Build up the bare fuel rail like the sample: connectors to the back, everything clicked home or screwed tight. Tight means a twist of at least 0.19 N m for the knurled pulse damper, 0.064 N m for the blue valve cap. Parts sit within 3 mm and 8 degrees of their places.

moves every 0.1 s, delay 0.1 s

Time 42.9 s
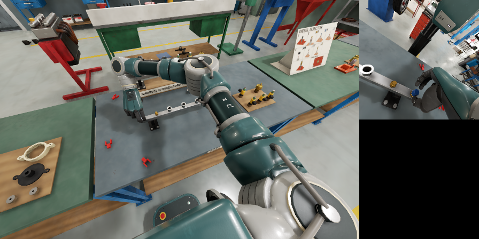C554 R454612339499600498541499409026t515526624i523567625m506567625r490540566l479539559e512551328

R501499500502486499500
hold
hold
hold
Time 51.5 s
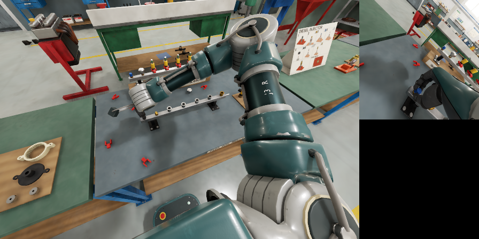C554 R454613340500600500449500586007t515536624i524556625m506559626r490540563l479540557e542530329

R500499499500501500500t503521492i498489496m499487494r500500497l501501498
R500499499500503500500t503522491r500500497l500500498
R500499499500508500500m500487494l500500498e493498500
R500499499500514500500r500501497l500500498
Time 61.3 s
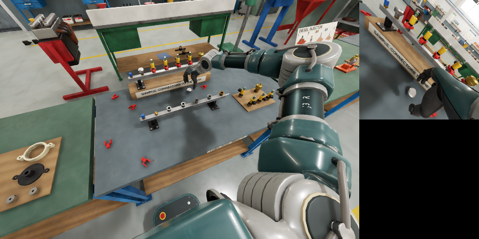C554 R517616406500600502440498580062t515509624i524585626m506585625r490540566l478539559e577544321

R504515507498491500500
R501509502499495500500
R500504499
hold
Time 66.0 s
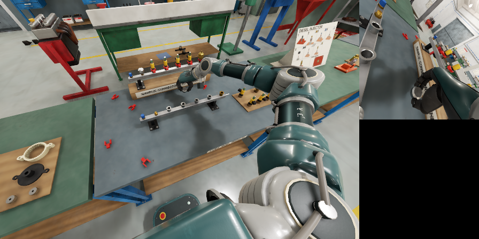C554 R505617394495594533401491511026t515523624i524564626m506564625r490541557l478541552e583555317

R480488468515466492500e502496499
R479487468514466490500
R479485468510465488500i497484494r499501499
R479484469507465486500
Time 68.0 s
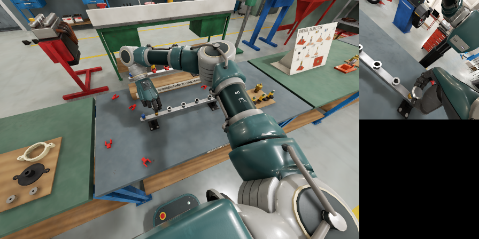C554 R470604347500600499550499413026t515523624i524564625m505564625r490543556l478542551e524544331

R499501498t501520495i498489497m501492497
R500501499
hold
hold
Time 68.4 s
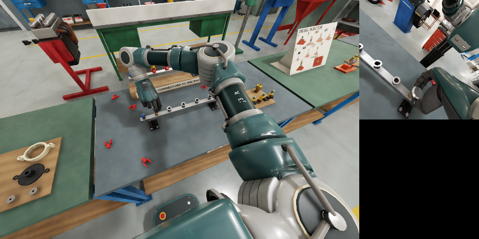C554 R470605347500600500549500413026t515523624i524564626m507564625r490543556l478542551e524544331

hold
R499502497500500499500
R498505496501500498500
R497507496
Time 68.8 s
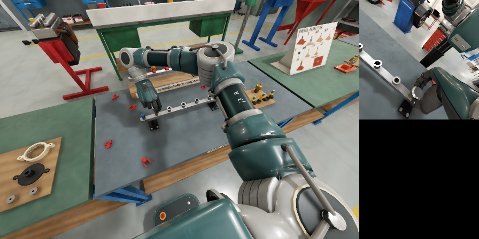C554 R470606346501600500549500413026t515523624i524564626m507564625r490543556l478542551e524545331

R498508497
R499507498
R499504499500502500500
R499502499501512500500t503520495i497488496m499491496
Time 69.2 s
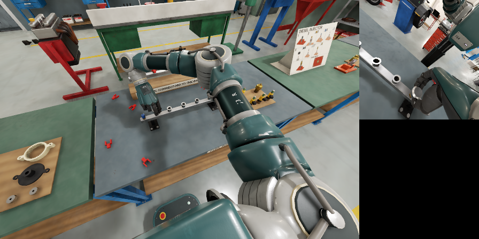C554 R469609346502600500548499413026t514523624i525564626m507565625r490543556l478542551e523546331

R499502499501525500500t504523494i497487496m499489496e511501502
R499502499500540500500t504526492i497485495m499488495
R498502499500552500500t504529491i498484494m499487495
R499503498501558501500t503528491e549501501
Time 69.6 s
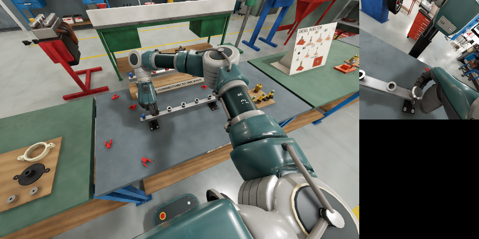C554 R469609346502600500496500400026t515523624i524564626m506564625r490543556l478542551e533548332

R499503498501559501500i497484494
R499503498500559501500m500488495e554496494
R499503499500559501500
R499503499500556500500
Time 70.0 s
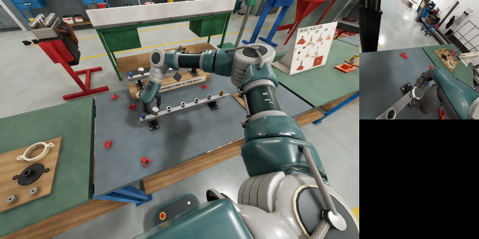C554 R468608347501600499421500439026t515523624i523563625m506563625r490543556l478542551e555544330

R500504498500553500500e534481488
R500504498500545501500e523475489
R501504498500535501500
R501504498500530500500e503470492
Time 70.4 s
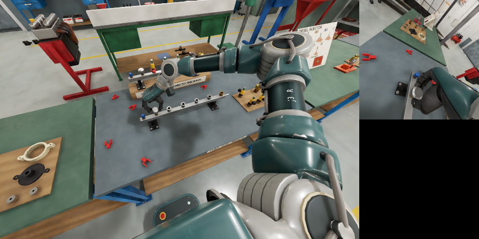C554 R468608347500600498400500500026t514523624i523563625m506563624r490543556l478542551e565535325

R501504498501529500500e491460492
R502504498501527499500e487461492
R502504498500525499500e490478495
R502504498500524500500e499497499
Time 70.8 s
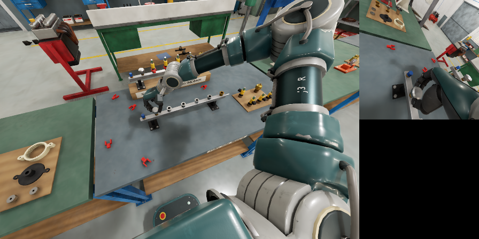C554 R468608347499600499408500538026t515523624i523563625m506564625r490543556l478542551e561520322

R502504497500524500500e505515504
R501504497500524500500e506525507
R501504497500530500500e504532509
R501504498501542499500e490526511
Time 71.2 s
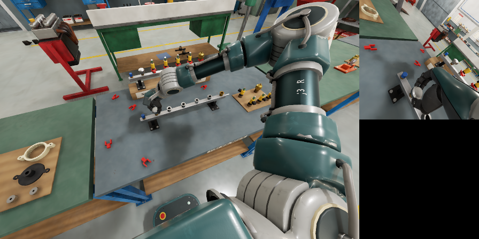C554 R468609347498600499429500570026t515523624i523564625m506564625r490543556l478542551e563528324

R501503498501552499500e471512512
R501503498501556500500
R502503499501558500500e450502510
R502502499501559500500
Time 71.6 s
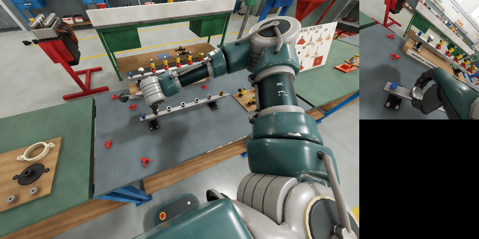C554 R469608347497600500501500600026t515523624i523564625m506564625r490543556l478542551e548531329

R501502498501559499500e446502504
R501502498501559499500
R501501498501554499500e459509500
R501501498501543499500e468501497
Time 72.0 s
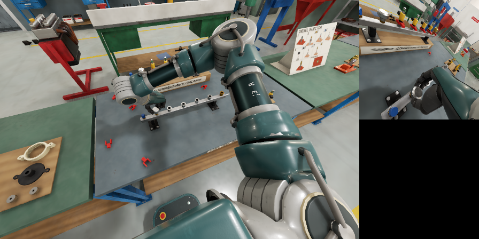C554 R470609347498600501575501566026t515523624i523564625m506564625r490543556l478542551e529533330

R501501498501530499500e478498497
R500501499500515499500
hold
hold
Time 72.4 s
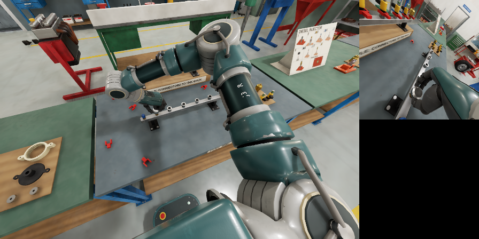C554 R470609347499600501590500544026t515523624i523564625m506564625r490543556l478542551e523533329

R500501499500498499500t503525493i498487496m500490496
R500501499500495499500t501511498i499494499m500496499
R500502499500492500500t500499500i500501500m500501500
R500502500500489500500
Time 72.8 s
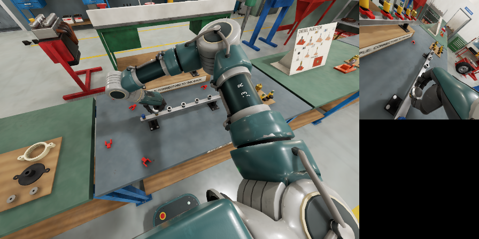C554 R469609347499600501587500549028t515522624i523565626m506565625r490543556l478542551e524532329

R499502500500482500500t500499500i500502500m500502500e507493499
R499500499500473499500t500499500i500502500m500502500
R499499499500460499500t500497500i500505500m500505500
R498500499500449500500t500493500i500510500m500510500r500500503l500500503e534489499
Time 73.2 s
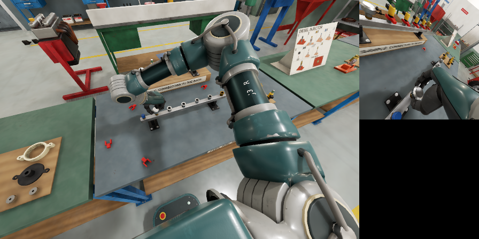C554 R469609347499600501560500580033t515519624i523568625m506568625r490543556l478542551e531529329

R497500499499444500500t500495500r500498506l501498505
R496499497499443500500t500499500r500499504l501497504
R496499497499443500500r500498505l500498504e551501495
R497500497499443500500t500502500l500499504e548500492
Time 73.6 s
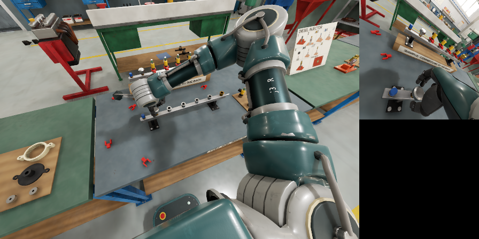C554 R468610347499600499480501598046t515516624i523576626m506577625r490541562l478539556e549527327

R497500497500446500500r500498503l500500502
R498500496499450501500r500500502l501500502e529495490
R499499497499458501500r500500502e515487491
R499498498500467501500
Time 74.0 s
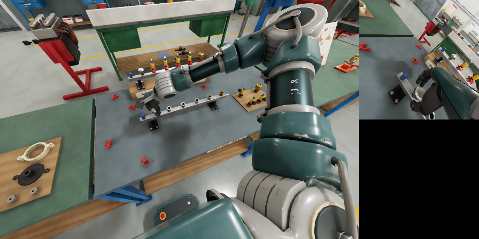C554 R467610346500600499419501559045t515517624i523576626m506577625r490540566l479539560e560524324

R499498499500473501500
R498499499499474501500e509515502
R498499498500474501500e516534505
R499500497500471500500e516549507
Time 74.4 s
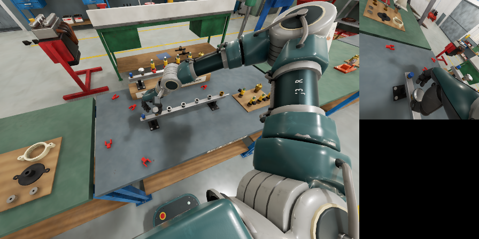C554 R467609346499600499403500524045t515517624i523576626m506577625r490540566l479539560e564529324

R499499497500468500500e509552507
R499499497500466500500e502550506
R500499497500461500500e490544508
R501499498500452500500
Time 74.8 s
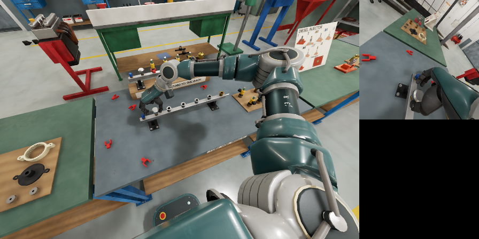C554 R467609345500600499404500473046t516516624i523576626m506577625r490540566l479539560e564550327

R500500499500446500500t499501500
R500499499500443500500e453507511
R501499499500442500500
R501498499501442499500t499502500e446494506
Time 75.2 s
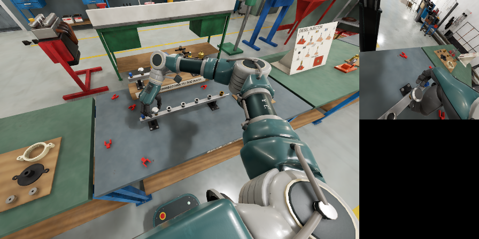C554 R468608345499600499454499411045t515516625i523576626m506577625r490540566l479539560e547554331

R502498500501442499500
R502498501501442499500t500501500e450491500
R501499501501449498500
R501498502501460498500t500499500
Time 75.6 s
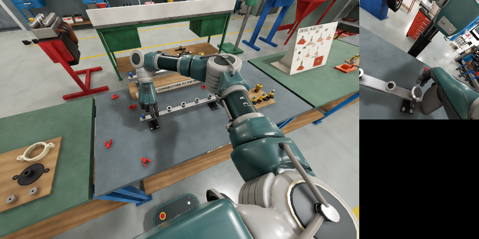C554 R469609345498600499534500406044t515517625i523576626m506577625r490540566l479539560e528551332

R501499501501474498500
hold
Re490477497
R500500499501500499500
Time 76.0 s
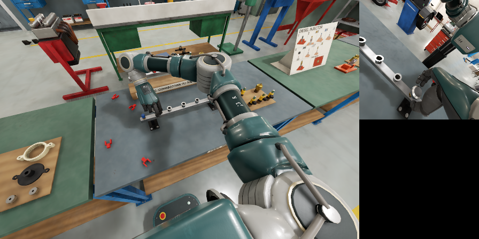C554 R469609345500600499554499416045t515517625i523576626m506577625r490540566l479539560e523547331

hold
hold
Rt500505500i500495500m501495500
R500499499500501500500
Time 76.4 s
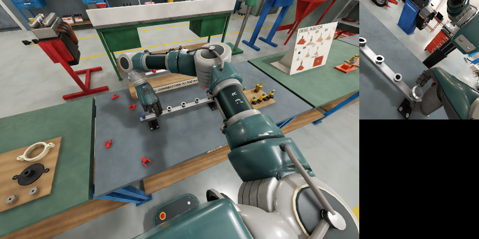C554 R469609346500600500554500416043t515518625i523575626m506575625r490540566l479539560e523545331

Rt500505500i500495500m500495500
R499499499500501500500t500505500i500494500m500495500
R499500498500502500500t500504500i500494500m500495500
Rt500505500i500494500m500495500
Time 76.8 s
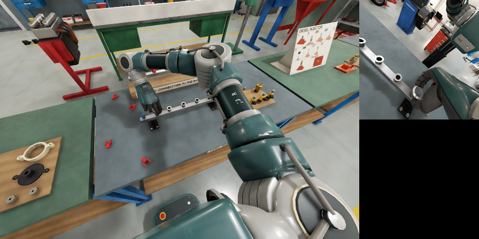C554 R469609346500600499553500415030t515523625i524568626m507568625r490540566l479539560e523545331

R500500498500501500500t500500499i500499500m500495500
R500499499501501500500t501506499i500497499m500498499
R499500499501501500500t502518495i499492497m499494497r500500498l500500498
R499500499500502500500t503528492i498487496m499490495r500500497
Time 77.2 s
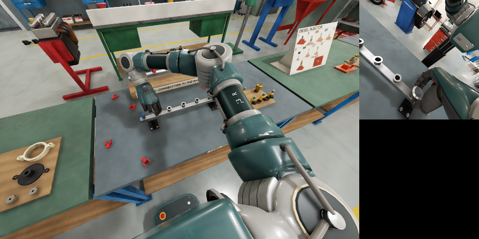C554 R469609346500600500551500414027t515524624i524566625m506567625r490540566l479539559e523545331

Rt503529490i498485495m499487495r500500497l501500497
R500499498500503500500r500500497
R500499498500513500500r500500497l501501497
R499499497501525500500t503528491r500500497
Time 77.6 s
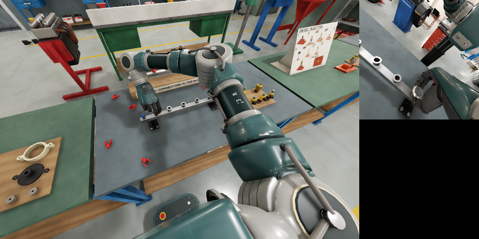C554 R469609346500600500543500410026t515525624i524566625m506566625r490540562l479539556e525546331

R499500497501540500500r500500497l500500498e527503502
R499500497501552501500r500501497l500500498
R499501497500557501500e548501500
R498501496500558501500r500501498l500501498
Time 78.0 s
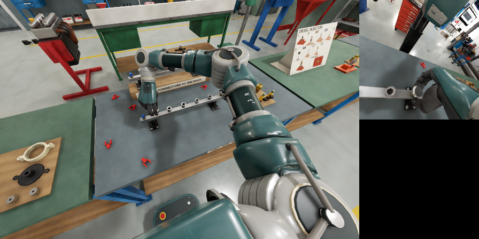C554 R469609346500600500474500403026t514525624i524565625m506566625r490541558l479540553e540546331

R498501496500558500500e552495493
R498501496501557501500e549490490
R498502497501554501500t504529490i498487496r500501499l500501499e542485488
R499502497500551501500
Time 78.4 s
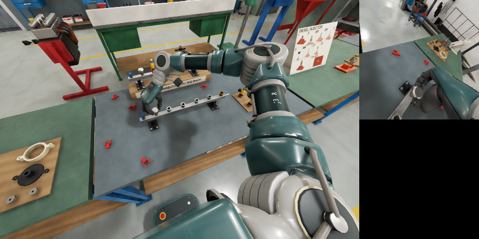C554 R468609346500600500411501455025t513524624i524564625m505565625r490541557l478541552e560542328

R499502497500543501500
R499502497501533500500t506529490r499501499e509475492
R499502497501528500500
R500502497501526499500e490462493
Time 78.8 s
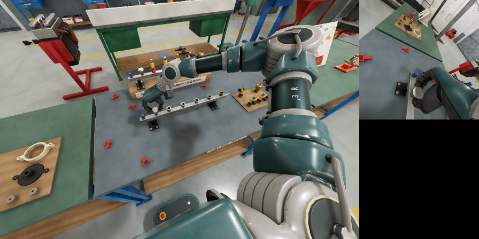C554 R468608347500600500400500508025t513524624i524564625m505565625r490542556l478541551e565531324

R501502497501525499500
R501502497501524499500e486471494
R501502497500523499500e496494499
R500502497500523500500e503513504
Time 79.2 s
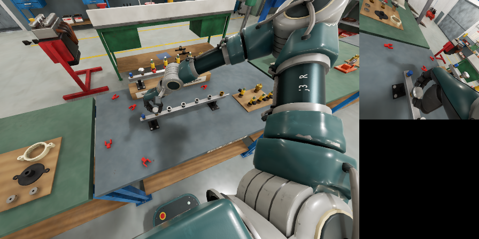C554 R468609346500600499410500543025t513525624i524565625m505566625r490542556l478541551e561519322

R500502497501523500500e506522506
R500502497501525499500e504527508
R500502497501536499500e494527510
R500502498501548499500
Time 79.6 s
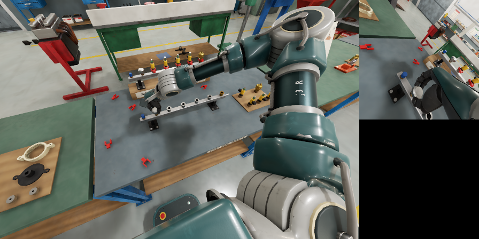C554 R468609346499600499436500576025t513526624i524566625m505567625r490542556l478541551e562529325

R500501498501555499500t507527491i497485495r500501500
R500501498502558498500e449503512
R501501498502558498500e446503509
R501500498501558499500e446501504
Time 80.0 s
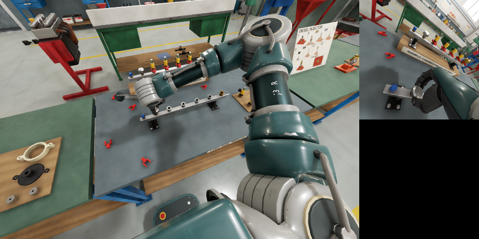C554 R469609346499600500514500599026t516526624i523566625m505566625r490543556l478541551e543531329

R501500498501559499500e450502501
R500500497501557498500t502527491
R500500497500547498500e467508499
R500499497500534499500e475497496
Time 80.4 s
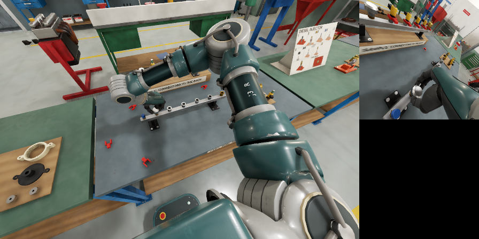C554 R469609346500600499581501558025t518526624i523566625m505565625r490543556l478541551e526533329

R500499497501519499500t500527491
hold
R501499498500501500500
hold
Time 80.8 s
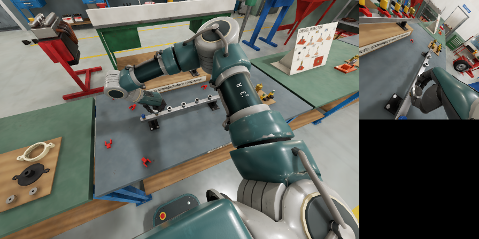C554 R469609345500600500590500543025t517525624i523566625m505565625r490543556l478541551e523532328

Rt499522493i499487496m500491496
R500499498500497499500t499509498i499495499m500496499
R500499498500494499500t500499500i500501500m500501500
R500500498500491499500t500499500m500501500
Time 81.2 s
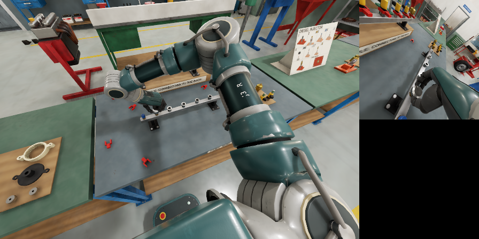C554 R469609345500600500589500546028t518524624i523568626m505566625r490543556l478541551e523531328

R500500498500489500500t499499500i500501500m500502500
R500500499500482500500t499498500i499502500m500502500
R500500500500474500500t499496500i499504500m500505500r500499501l500500501
R499500500500461500500t498492500i500508500m500508500r500498503e521488499
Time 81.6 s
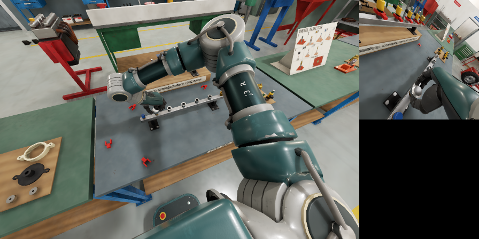C554 R469609346500600500574500568034t517521624i523571626m505569625r490543556l478542551e527530329

R499500500499449500500t498495500i501506500m501507500r500497504l501498505
R500499499499444499500r500499506l501499503
R500500498500443500500l501498504e548494496
R498500498500443500500m500501500r500499503l501498503
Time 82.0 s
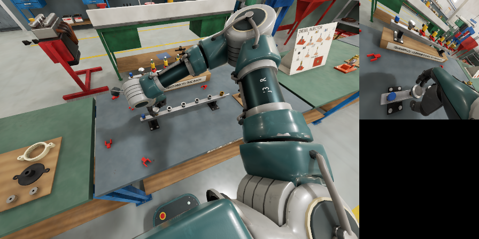C554 R469609346500600500503500600045t516516624i524577626m506576625r490541562l479540556e543526328

R498500498499443500500r500500502
R498500498499446500500r500500502l500500502e545503491
R499499499499450501500r500500502e532496490
R499499499499457501500e517488491
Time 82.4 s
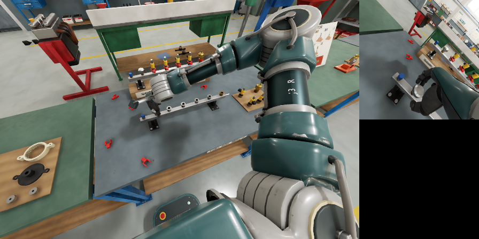C554 R468610346501600500430501571046t515516624i524577626m506577625r490540565l479538559e560525324

R499499499499466501500r500500501l500501501
R499499500500472501500
R499499500500475501500e509512501
R498499499500474501500e514533505
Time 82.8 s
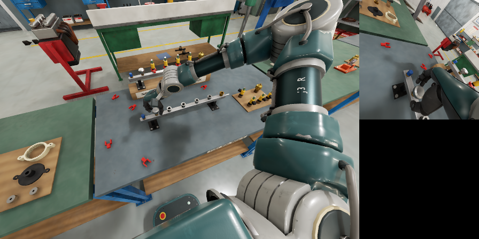C554 R468609346500600500406500534046t515516624i524577626m506577625r490540566l478539560e564524323

R498500498499471501500e515546507
R499500498500469500500e510544506
R500499498500468500500
R499499498500464500500
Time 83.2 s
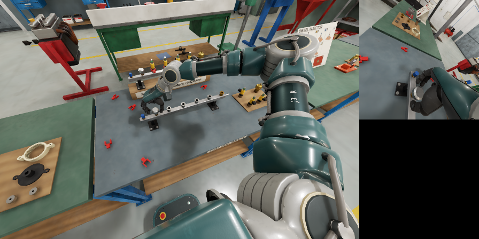C554 R468609346500600500400500490046t515516624i524577626m506577625r490540566l478539560e566541325

R499499498500456500500
R499500498500449500500e465517512
R499499499500445500500
R500498500500443500500
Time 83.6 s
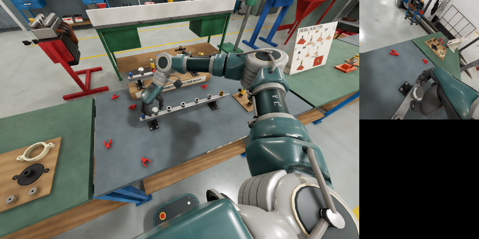C554 R468609346499600500432500427046t515516624i524577626m506577625r490540566l478539560e554548330

R501499499500442499500e446504507
R501499499500442499500
R500499500500443498500e446497500
R500500500501446498500
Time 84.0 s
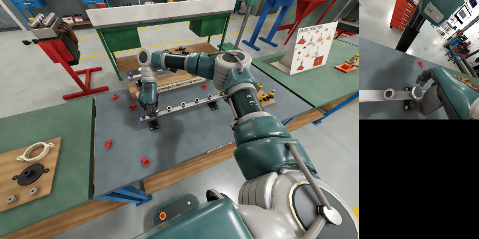C554 R469609345498600499510499401046t515516624i524577626m506577625r490540566l478539560e532550332

R500499500501456498500e467492496
R501499500501470498500e478487496
R501499500501485499500
hold
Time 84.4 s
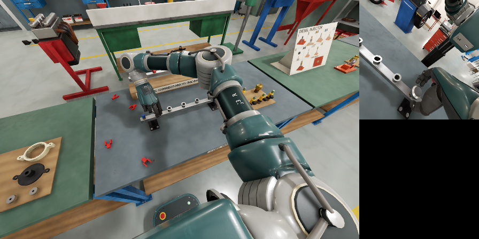C554 R469609346499600499554500416046t515516624i524577626m506577625r490540566l478539560e523546331

hold
hold
hold
Rt500501500i500498500m500499500
R500499499501501500500t500505500i500494500m500495500
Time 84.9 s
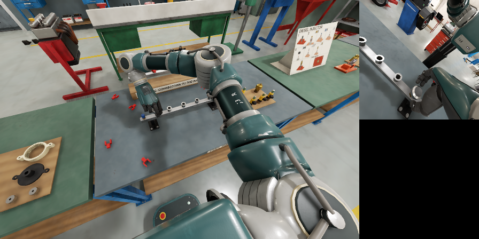C554 R469609346500600499555500416045t515516624i524576626m506577625r490540566l478539560e523546331

hold
R500499499500502500500t499505500i500494500m500495500
Rt499504500i500494500m500495500
R499500498500501500500t500504500i500494500m500495500
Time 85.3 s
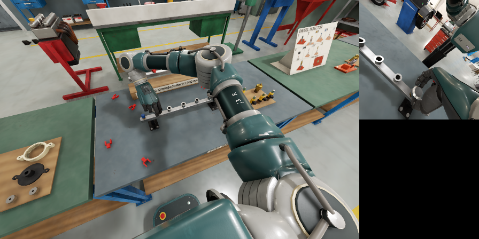C554 R469609346500600500553500415032t515522624i524568626m506570625r490540566l478539560e523546331

R499500498500501500500t500504500i500494500m500495500
Rt500499500i500499500m500495500
R500500499500502500500t500505499i499495499m500498499
Rt501517496i498490497m500494497r500500498l501500498
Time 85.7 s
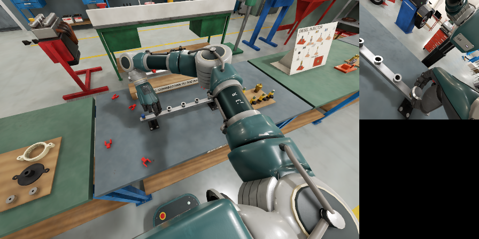C554 R469609346500600499551500414029t515522625i524566626m506567626r490540566l478539560e523546331

Rt502523494i498488496m500492496r500500497
R499500498501503500500t502521494r500500497l501500497
R499500498501513500500t502521494i498488496m500491497r500500497e505500501
R499500498500525500500t502521494i498487496r500500497l500500498
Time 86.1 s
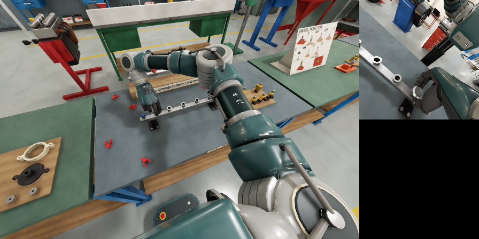C554 R469609346500600500543500410027t515524624i524565626m506566625r490540563l479539557e525546331

R499500498500540500500t503523493m499490496r500500497l500500498e526503502
R498500497501552500500r500500497l500500498
R498501497501557501500t503525492i497485496m499489496r500501497l500501498e548499500
R498501497500558501500t503526492r500501497l500501498
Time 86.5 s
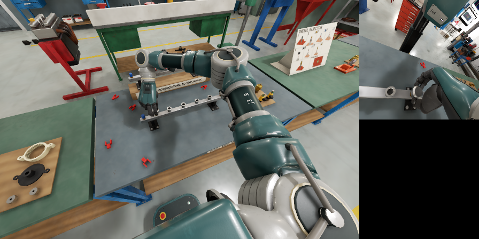C554 R469610346500600500474501403026t515524624i524565626m506566624r490540559l479540554e540547332

R498501497500558501500t503529491i497484495m500488496l500501498e553496493
R498502497501557501500t504530490m500489496r500501498l500501498
R499502497501554500500e542485488
R499502497500551500500t504530490r500501499l500501499
